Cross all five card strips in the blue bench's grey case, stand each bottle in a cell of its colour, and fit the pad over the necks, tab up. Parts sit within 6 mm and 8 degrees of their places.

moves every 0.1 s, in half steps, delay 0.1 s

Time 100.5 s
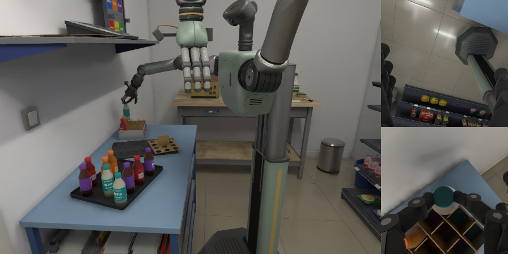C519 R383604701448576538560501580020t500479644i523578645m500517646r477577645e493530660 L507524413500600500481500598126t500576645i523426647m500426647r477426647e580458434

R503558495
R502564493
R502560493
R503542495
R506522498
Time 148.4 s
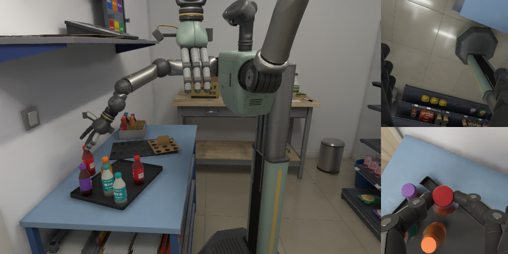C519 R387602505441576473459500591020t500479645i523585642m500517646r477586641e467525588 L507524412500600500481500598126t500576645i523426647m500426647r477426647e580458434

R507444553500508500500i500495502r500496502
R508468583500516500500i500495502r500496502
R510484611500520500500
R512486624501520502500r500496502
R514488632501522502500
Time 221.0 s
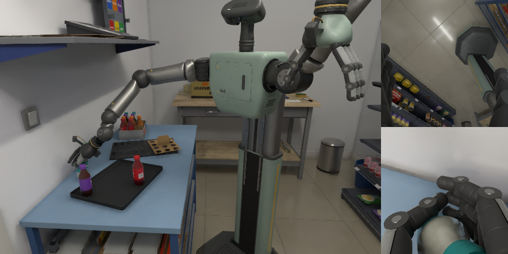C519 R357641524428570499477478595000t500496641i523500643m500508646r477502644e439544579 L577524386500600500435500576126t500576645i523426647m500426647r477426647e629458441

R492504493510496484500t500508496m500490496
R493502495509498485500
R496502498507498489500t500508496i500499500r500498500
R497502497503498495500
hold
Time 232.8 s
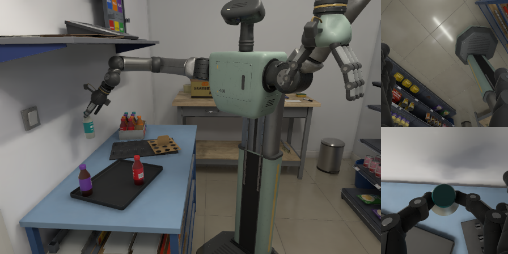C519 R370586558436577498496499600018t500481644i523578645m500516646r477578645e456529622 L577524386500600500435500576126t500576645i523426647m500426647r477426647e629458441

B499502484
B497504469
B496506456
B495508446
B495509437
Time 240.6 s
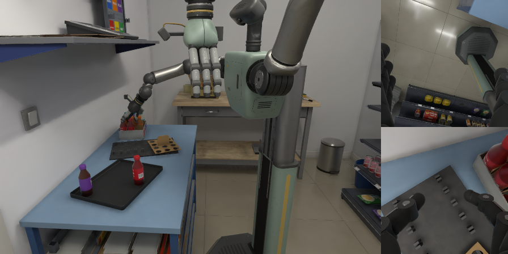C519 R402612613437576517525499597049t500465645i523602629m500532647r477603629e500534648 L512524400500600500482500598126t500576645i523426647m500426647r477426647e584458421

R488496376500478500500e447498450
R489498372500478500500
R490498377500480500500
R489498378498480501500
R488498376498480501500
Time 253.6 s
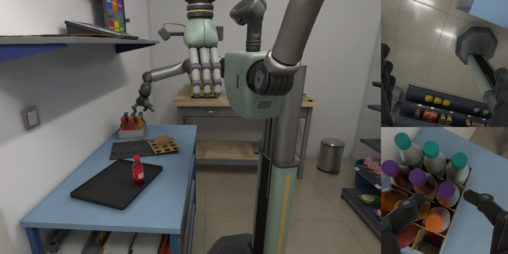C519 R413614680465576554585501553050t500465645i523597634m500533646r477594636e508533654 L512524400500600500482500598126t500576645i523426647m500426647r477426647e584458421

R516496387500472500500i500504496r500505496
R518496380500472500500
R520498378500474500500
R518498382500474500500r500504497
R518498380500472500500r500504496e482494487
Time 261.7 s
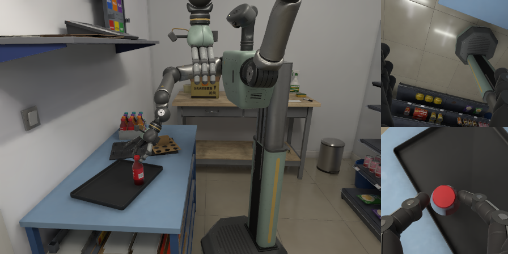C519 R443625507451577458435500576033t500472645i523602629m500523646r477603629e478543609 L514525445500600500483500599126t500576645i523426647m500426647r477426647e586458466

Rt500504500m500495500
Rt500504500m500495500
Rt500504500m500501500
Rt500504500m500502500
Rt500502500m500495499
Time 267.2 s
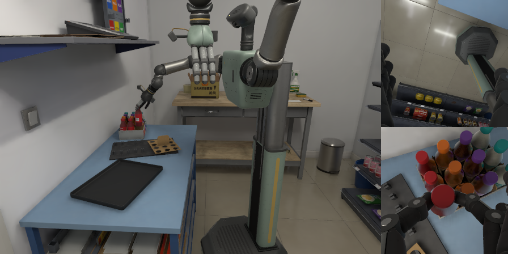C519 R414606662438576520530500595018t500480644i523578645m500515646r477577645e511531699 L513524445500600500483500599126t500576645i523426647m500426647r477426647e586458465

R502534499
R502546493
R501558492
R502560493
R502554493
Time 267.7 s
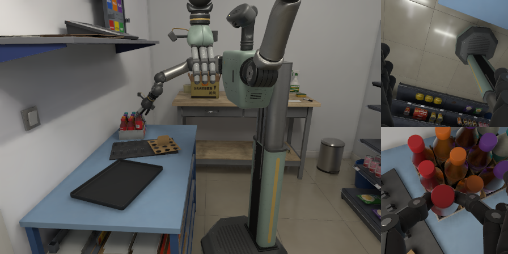C519 R414620661438576520530499595018t500480644i523578645m500515646r477577645e508536697 L513524445500600500483500599126t500576645i523426647m500426647r477426647e586458465

R503540495
R502524496
hold
R503500497497500500500
hold
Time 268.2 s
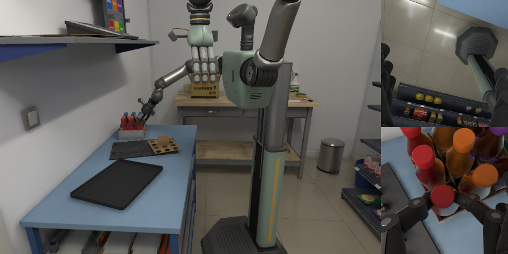C519 R414626661438576520531500595018t500480644i523578645m500515646r477577645e507538696 L514524445500600500483500599126t500576645i523426647m500426647r477426647e586458465

hold
Rt500511496m500483493
R502498499t500504499m500494498
Rt500499500m500500501
Rm500501500
Rt500499500
R503494500t500499500m500500499
R503476500t500497500m500501499
R503454500
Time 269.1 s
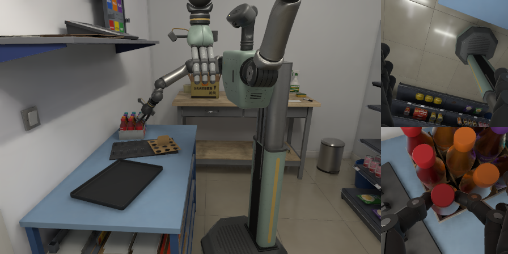C519 R414626661438576519530500595023t500478644i523578645m500518646r477577645e508537696 L513524445500600500483500599126t500576645i523426647m500426647r477426647e586458465

R507438497m500500499
R514436492502498499500t500500499
R525452477502490493500t500501500i500510495m500503500r500511495
R541476459500480487500i500514492m500503501r500514493e503480500
R559490439501472482500t500500501i500518489r500517490
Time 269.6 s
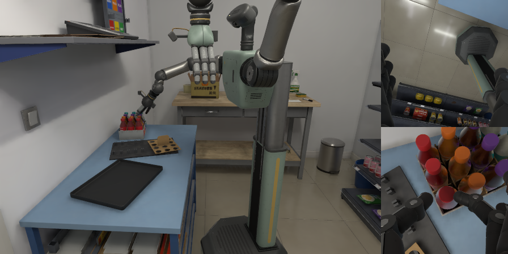C519 R418612657440578516525499597026t500476644i523582644m500520646r477582643e510532698 L514524445500600500483500599126t500576645i523426647m500426647r477426647e586458466

R576496426501468476500i500516489r500513491
R584504417503466475500i500512491r500512491
R585514414504466476500r500509493
R583532415507466477500i500503497
R578546422510466477500i500502498
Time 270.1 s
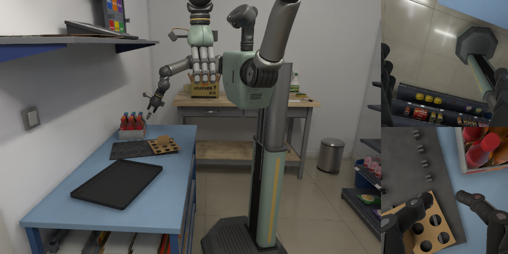C519 R439614635455589502494494600028t500476645i523601631m500522647r477600631e505531694 L514524445500600500483500599126t500576645i523426647m500426647r477426647e586458466

R572552427510466477500
R564550433506470479500i500503497r500501499
R556540445504480486500e463510463
R544526456501490494500e474506467
R535516467 Le496498498
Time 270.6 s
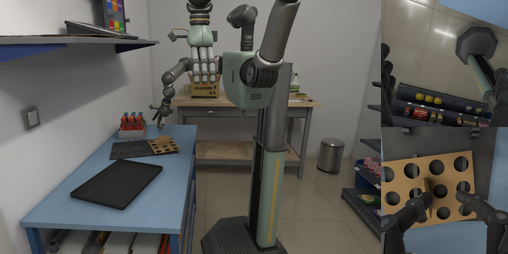C519 R457627617470595499467491594028t500476645i523600631m500522647r477602629e495534684 L513525445500600500483500599126t500576645i523426647m500426647r477426647e586458466

R525510477500500500500
R512504490
R506502498
hold
hold
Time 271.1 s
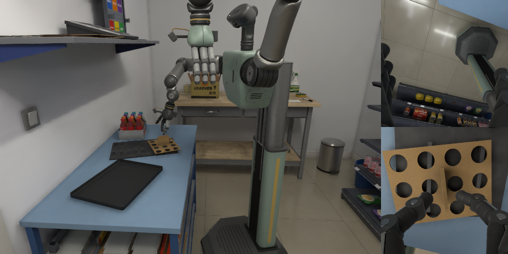C519 R461629612471596499467491594028t500476645i523600631m500522647r477602629e493534681 L513525445500600500483500599126t500576645i523426647m500426647r477426647e586458466

R500512503500498500500t500502500i500502498m500498500
R501528504t500505500m500495500
R503534503t500505500
R503532503t500505500i500503497m500495500
R501526502t500505500m500495500
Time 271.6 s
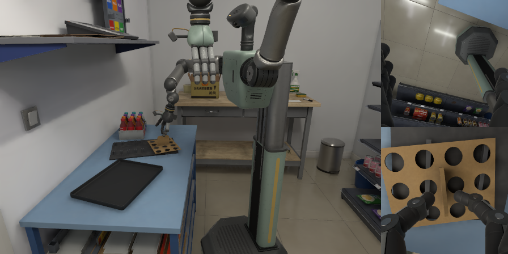C519 R461635613471596499466491594021t500480645i523599632m500518647r477602629e493538681 L514525445500600500483500599126t500576645i523426647m500426647r477426647e586458466

R501516502t500505500m500495500
R503506500t500505500m500495500
Rt500505500m500495500
Rt500505500m500495500
Rt500505500m500495500
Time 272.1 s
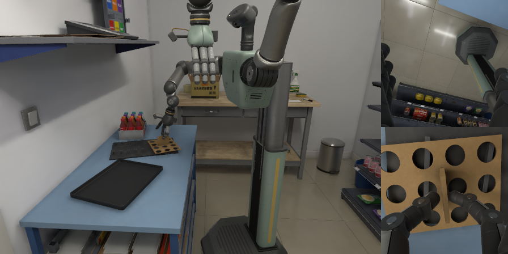C519 R461638613471596499466491594008t500486645i523599632m500511647r477602629e493539681 L514525445500600500483500599126t500576645i523426647m500426647r477426647e586458466

Rt500505500m500495500
Rt500501500m500499500
R501494502t500506497i500502498m500489495r500498502
R501488502t500512494i500499501m500480489r500494505
R501470502t500516491i500496503m500475485
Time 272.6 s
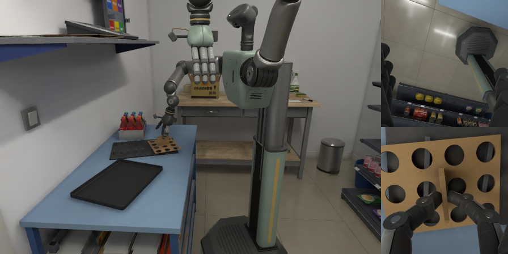C519 R461637613471596499466491594001t500490645i523598633m500508646r477601631e493539681 L513525445500600500483500599126t500576645i523426647m500426647r477426647e586458466

R497448505i500494504m500476486r500494505
R484422518500502500500t500516492i500494505r500494505
R469404535500504500500t500515493i500493505m500476487r500494505e517444525
R457396552500508500500i500493504r500493505e526424525
R448400563500508500500e530426525
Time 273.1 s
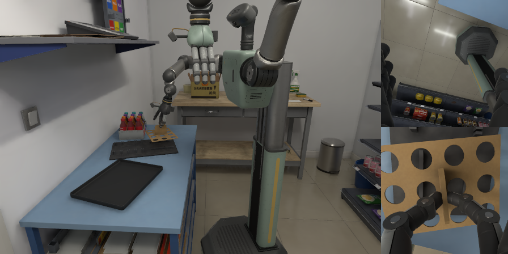C519 R454616620470595499469491595000t500490644i523589640m500508646r477592638e498525687 L514525445500600500483500599126t500576645i523426647m500426647r477426647e586458466

R440418572500508500500i500496503e533454528
R428434579500510500500i500494503r500496502e528462521
R420464588502512499500e516476510
R413484593500514500500i500499500r500496502e504494502
R415496595500514500500i500498501r500495503e500500500
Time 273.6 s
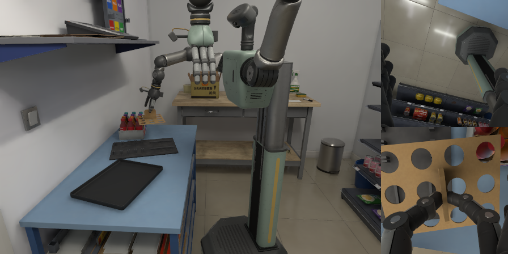C519 R433601643471596502479492597000t500490644i523581644m500508646r477586642e504517692 L514524445500600500483500599126t500576645i523426647m500426647r477426647e586458465

R417500595500512500500i500497501r500495503
R415498595500512500500
R418500592501512502500
R421500584501512502500
R429498575501510502500
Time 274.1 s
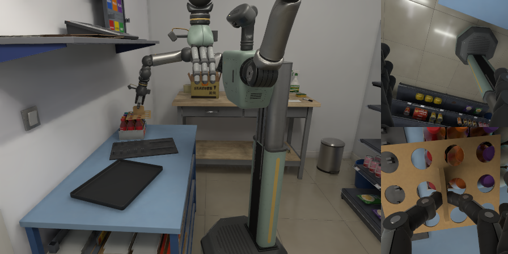C519 R409602669472596505490492599000t500490644i523578645m500508646r477581644e499518687 L513524445500600500483500599126t500576645i523426647m500426647r477426647e586458466

R444498561501508502500
R460500545501508502500
R475506530
R485512517
hold
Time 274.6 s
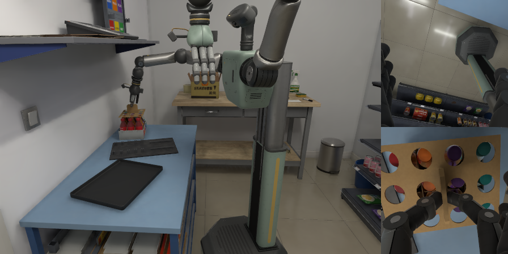C519 R398603681472596507495492600000t500490644i523578645m500508646r477581644e492520678 L513524445500600500483500599126t500576645i523426647m500426647r477426647e586458466

R501500502500502503500
hold
hold
hold
hold
R503498497
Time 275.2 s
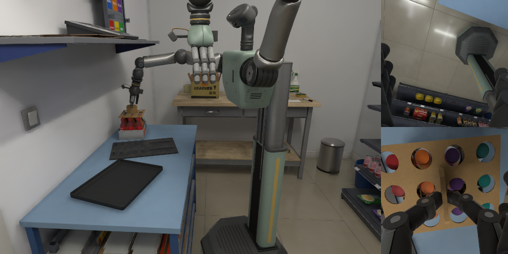C519 R398604681471595507496492600000t500490644i523578645m500508646r477581644e492520679 L513524445500600500483500599126t500576645i523426647m500426647r477426647e586458466

hold
hold
R504498499
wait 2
R500502500502500499500
R496508498
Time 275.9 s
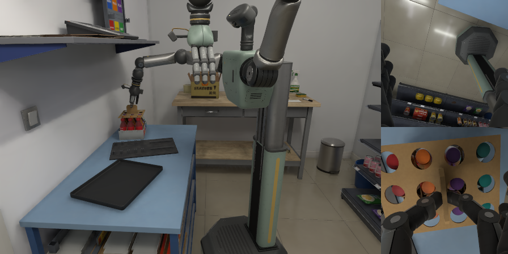C519 R398604681471596507496491600000t500490644i523578645m500508646r477581644e491521678 L514524445500600500483500599126t500576645i523426647m500426647r477426647e586458466

R496514498502500499500
R500516500
R502520499
R503526500501500502500
R503530500
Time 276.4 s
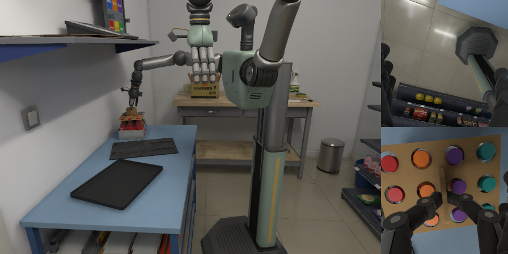C519 R397610680472596508496490599000t500490644i523578645m500508646r477581644e490523676 L513524445500600500483500599126t500576645i523426647m500426647r477426647e586458466

R503530500
R503522497
R503516497
hold
R503504500
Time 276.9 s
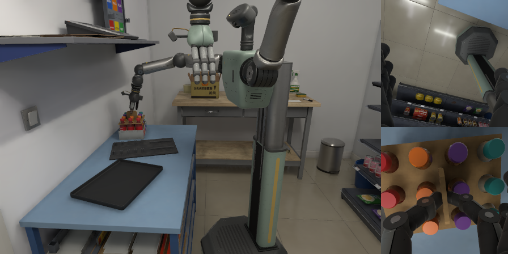C519 R397615680471595509496490599000t500491644i523578645m500508646r477581644e489526676 L514524445500600500483500599126t500576645i523426647m500426647r477426647e586458466

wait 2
R503502500t500508497m500487494
R503500500t500499500m500499500
Rm500501500
Rt500499500
Rt500499500m500500499
R504496499m500500499
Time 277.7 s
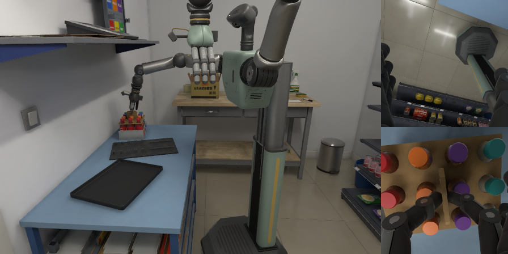C519 R397616681472596508496490599004t500489645i523578645m500510647r477581644e489526676 L513525445500600500483500599126t500576645i523426647m500426647r477426647e586458466

R504480499t500495500i500502499m500505500r500501499
R506462498t500490500i500512494m500510500r500511493
R516452495500500503500t500487500i500514492m500513500r500513492
R531452493497500505500t500486500i500514492m500513500r500513491
R552452489494500512500t500487500i500513491m500512500r500513491
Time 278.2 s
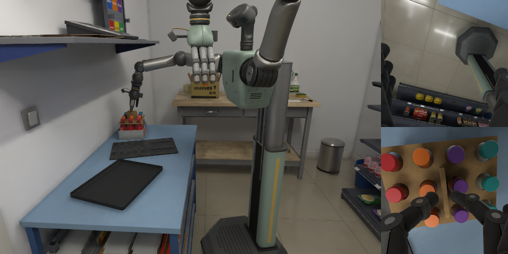C519 R399608680470595508496490599023t500479645i523589639m500520646r477590639e494522682 L513525445500600500483500599126t500576645i523426647m500426647r477426647e586458466

R573454482493498516500t500487500i500511492m500512500r500510492
R580458479491498518500t500487500i500508493m500512500
R579460477491498518500t500487500m500512500r500503497
R571464476493498516500t500487500m500512500r500504496
R558470479493500513500t500487500m500512500r500504496
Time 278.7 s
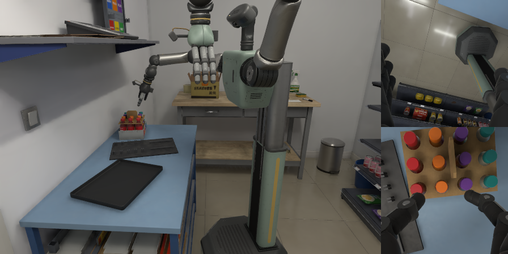C519 R418596675456590501496497600057t500462645i523601630m500537646r477599633e519523704 L514524445500600500483500599126t500576645i523426647m500426647r477426647e586458466

R543480486495500509500t500490500i500501499m500510500
R528486490497498505500
R516492495
R506496498500500500500
Rr500504496
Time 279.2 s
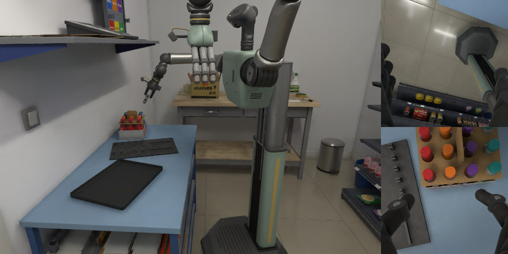C519 R426592672450587498496500600079t500451645i523602629m500548646r477598633e527525708 L514524445500600500483500599126t500576645i523426647m500426647r477426647e586458466

hold
hold
hold
Rr500504496
hold
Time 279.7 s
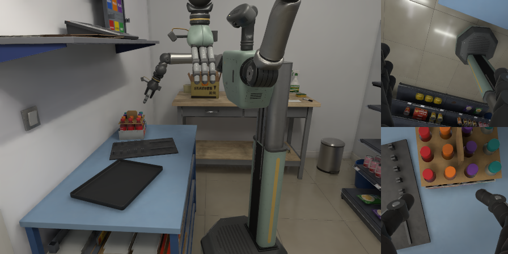C519 R426592672450587498496500600079t500451645i523602629m500548646r477598633e526525708 L513524445500600500483500599126t500576645i523426647m500426647r477426647e586458466

hold
hold
Rr500504496
hold
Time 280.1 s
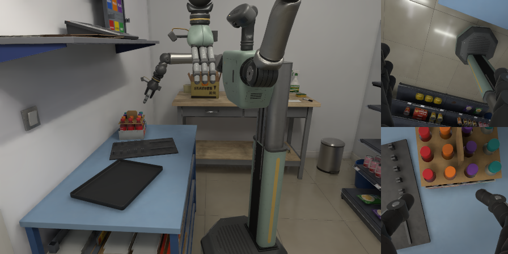C519 R426592672450587498496500600080t500451645i523602629m500548646r477598633e526525708 L513524445500600500483500599126t500576645i523426647m500426647r477426647e586458466

Rr500506494
hold
hold
Rr500504496
hold
Rr500504496
Rr500504496
Rr500504496
hold
hold
hold
Rr500504496
hold
hold
hold
Rr500504496
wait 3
Rr500504496
done
